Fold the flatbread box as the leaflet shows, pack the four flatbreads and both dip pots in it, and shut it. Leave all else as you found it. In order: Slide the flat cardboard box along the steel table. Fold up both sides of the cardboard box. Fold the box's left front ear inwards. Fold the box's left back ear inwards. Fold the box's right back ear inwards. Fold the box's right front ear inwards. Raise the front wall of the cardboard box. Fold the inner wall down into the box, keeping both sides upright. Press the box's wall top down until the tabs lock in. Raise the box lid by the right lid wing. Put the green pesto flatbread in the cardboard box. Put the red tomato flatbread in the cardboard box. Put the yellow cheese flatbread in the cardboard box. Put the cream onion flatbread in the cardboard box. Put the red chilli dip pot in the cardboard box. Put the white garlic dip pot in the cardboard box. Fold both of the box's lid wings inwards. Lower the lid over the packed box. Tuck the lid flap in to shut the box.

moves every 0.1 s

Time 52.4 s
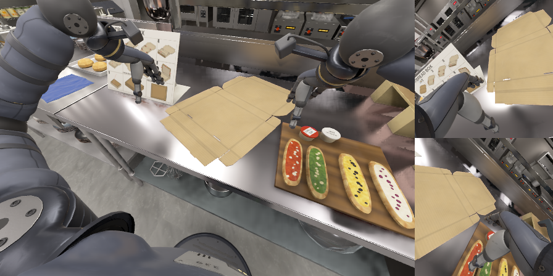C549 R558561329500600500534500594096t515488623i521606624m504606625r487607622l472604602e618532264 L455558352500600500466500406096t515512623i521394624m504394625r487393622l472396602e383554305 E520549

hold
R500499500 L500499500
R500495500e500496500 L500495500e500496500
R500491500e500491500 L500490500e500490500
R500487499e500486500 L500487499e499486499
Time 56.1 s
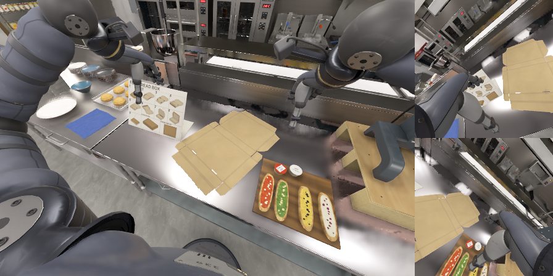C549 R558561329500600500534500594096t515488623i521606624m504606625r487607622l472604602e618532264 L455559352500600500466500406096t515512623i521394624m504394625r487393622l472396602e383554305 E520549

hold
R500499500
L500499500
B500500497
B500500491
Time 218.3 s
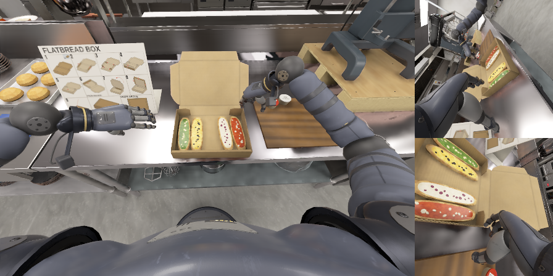C557 R550612363527596509417518552046t515505624i515588625m506544574r490540566l478539560e608586293 L439599323507589545403517481096t515512623i521399626m504394626r487393621l472396602e362565238 E496557

R529500522493527514500
R531501522494527515500
R535502523495527516500
R538502526497526516500
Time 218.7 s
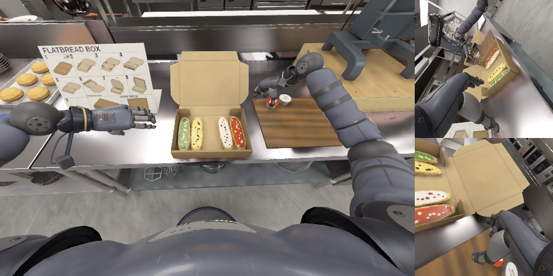C557 R562612371506600494438509578046t515505624i515588625m506544574r490540566l478539560e610587290 L439599323507589545403517481096t515512623i521399626m504394626r487393621l472396602e362565238 E496557

R542503528498522514500
R542504528499518511500
R536506524500513508500
R526506518501507504500
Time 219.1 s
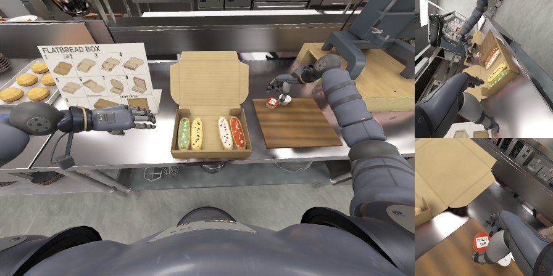C557 R580615384485599492463501593046t515505624i515588625m506544574r490540566l478539560e611587290 L439599323507589545403517481096t515512623i521399626m504394626r487393621l472396602e362565238 E496557

R513503509501503501500
hold
R500500500
hold
hold
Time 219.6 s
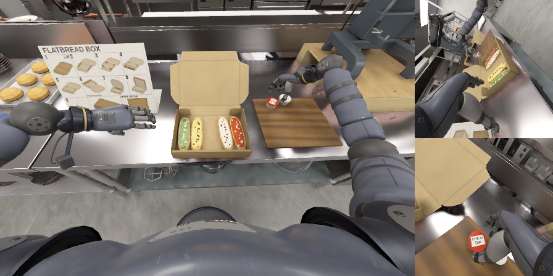C557 R582615386484599493464501593046t515505624i515588625m506544574r490540566l478539560e610587291 L439599323507589545403517481096t515512623i521399626m504394626r487393621l472396602e362565238 E496557

R500508500t500498500i500502500
R501515500
R501519500
R501519501
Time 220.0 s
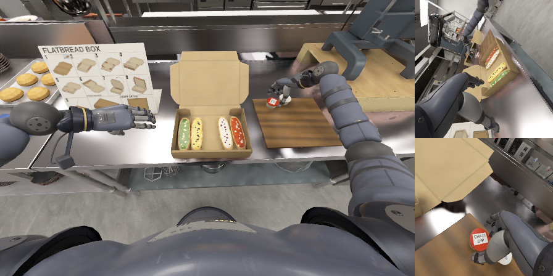C557 R583622386484599493464501593048t515503624i515590625m506544574r490540566l478539560e610588290 L439599323507589545403517481096t515512623i521399626m504394626r487393621l472396602e362565238 E496557

R501517500
R500513500
R500509500
R500507499
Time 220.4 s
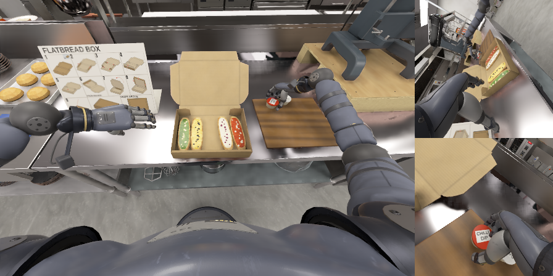C557 R583627386484599493464501593048t515503624i515590625m506544574r490540566l478539560e609590289 L439599323507589545403517481096t515512623i521399626m504394626r487393621l472396602e362565238 E496557

hold
hold
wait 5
Rt500505500i500494500
hold
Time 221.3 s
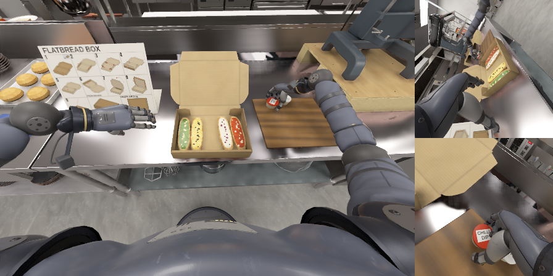C557 R583628386484599493464501593048t515503624i515590625m506544574r490540566l478539560e609591289 L439599323507589545403517481096t515512623i521399626m504394626r487393621l472396602e362565238 E496557

Ri500494500
Rt500504500i500494500
Rt500504500i500494500
Rt500504500i500495500
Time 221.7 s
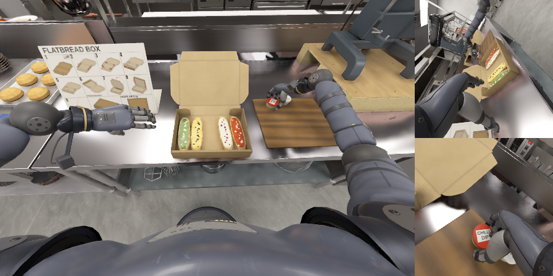C557 R583627386484599493464501593037t515510624i515580625m506544574r490540566l478539560e609591289 L439599323507589545403517481096t515512623i521399626m504394626r487393621l472396602e362565238 E496557

Rt500504500i500495500
Rt500504500i500495500
Rt500504500i500496500
Rt500502500i500498500l501500499
Rt500505500i500496500m500500497r500500497l501500497
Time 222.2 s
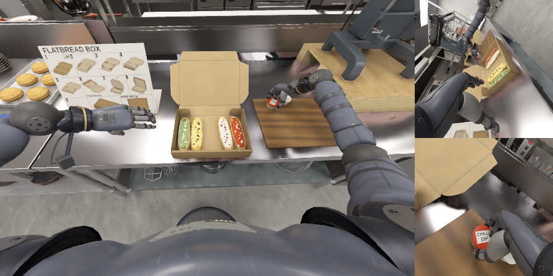C557 R583627386484599493464501593032t515513624i515577625m506544574r490540566l479539560e609591289 L439599323507589545403517481096t515512623i521399626m504394626r487393621l472396602e362565238 E496557

hold
Rt500506499i500494499m500500497r500500497l500500497
Ri501493499m500500497r500500497l500500498
Rt500506499m500500497l500501498
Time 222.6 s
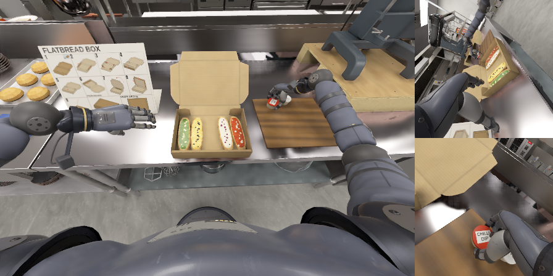C557 R583628386484599493464501593031t515514624i515575625m506544570r490540562l479539556e609591289 L439599323507589545403517481096t515512623i521399626m504394626r487393621l472396602e362565238 E496557

Rm500500497r500501498l500501498
R499499500
R499497500
R500493500m500500499r500501499
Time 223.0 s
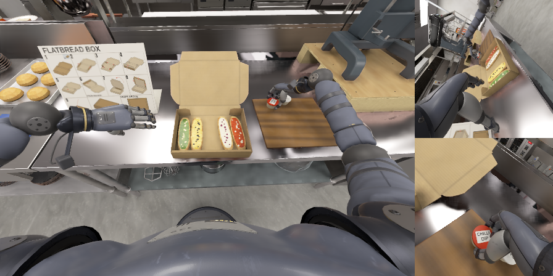C557 R583627386484599493464501593030t515514624i515575625m506544567r490541560l479540554e609591289 L439599323507589545403517481096t515512623i521399626m504394626r487393621l472396602e362565238 E496557

R501488500
R500484500
R496481499
R490480497
